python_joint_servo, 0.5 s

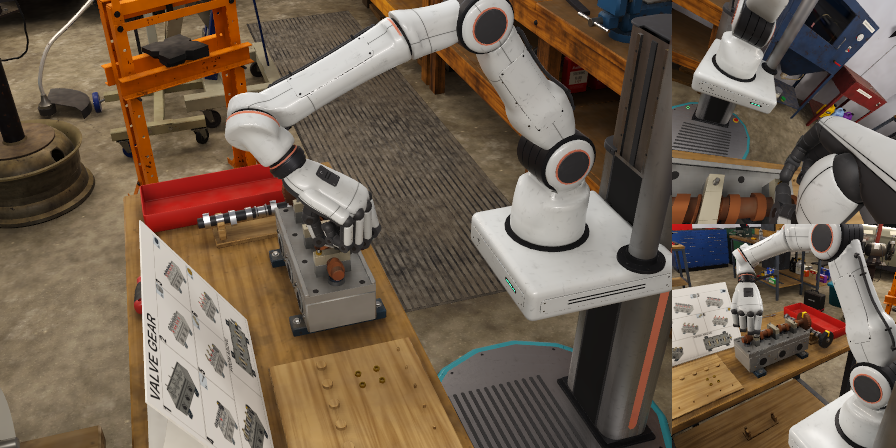R joints -5 26 85 -25 126 166, 517 92 151, 0 0 -100, -89 46 0, 0, tips 24 54 155, 26 79 158, 9 61 105, -14 57 94, -31 56 85. Torso joints 472. Base. Camera 758 1172 958, -17 -81 -56, -97 24 -5
arm.servo_j([-0.081, 0.450, 1.490, -0.435, 2.191, 2.900])
arm.gripper.move(0.000)
arm.move_thumb(0.024, 0.054, 0.155)
arm.move_index(0.026, 0.079, 0.158)
arm.move_middle(0.009, 0.061, 0.105)
arm.move_ring(-0.014, 0.057, 0.094)
arm.move_little(-0.031, 0.056, 0.085)
torso.move(0.472)
base.move(0.000, 0.000, 0.000)

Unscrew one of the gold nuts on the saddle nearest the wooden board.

arm.servo_j([-0.255, 0.473, 1.456, -0.907, 2.361, 2.214])
arm.move_thumb(0.025, 0.059, 0.153)
arm.move_index(0.027, 0.074, 0.154)
arm.move_middle(0.009, 0.062, 0.099)
arm.move_ring(-0.014, 0.057, 0.089)
arm.move_little(-0.030, 0.056, 0.081)
